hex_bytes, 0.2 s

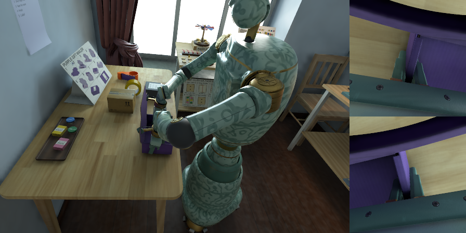R -45 748 895, -22 97 0, -2 0 100, 9. L -38 748 670, -21 98 0, -1 0 100, 9. Base. Camera 1516, 7 61 79, 99 -11 0

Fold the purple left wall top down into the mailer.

800800800800800800FFF800800800800800800FFF81C7D3842
